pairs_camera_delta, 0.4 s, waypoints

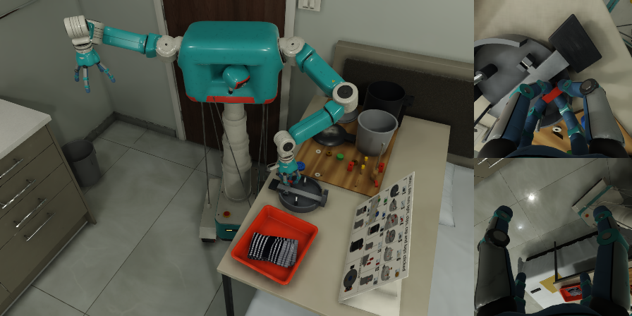R -551 -305 1476, 3 72 70, 99 4 -10, 126, tips 0 -73 123, 72 0 123, 0 72 123, -72 0 123. L 220 97 1608, 17 75 64, -91 -14 40, 25, tips 0 18 122, 11 0 123, 0 -20 122, -11 0 123. Base. Camera 1239, -3 -72 -70

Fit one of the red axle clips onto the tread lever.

R: position x=+0 y=+0 z=+0 index index_x=+0 index_y=+0 index_z=+0 ring ring_x=+0 ring_y=+0 ring_z=+0 | L: position x=+1 y=+3 z=+3 rotation rx=+0.0 ry=+0.2 rz=-0.3 grip=-15 thumb thumb_x=+0 thumb_y=-6 thumb_z=-2 index index_x=-9 index_y=+1 index_z=-5 middle middle_x=+0 middle_y=+8 middle_z=-3 ring ring_x=+7 ring_y=+1 ring_z=-3 | base forward=+0 left=+0 turn_left=+0.0
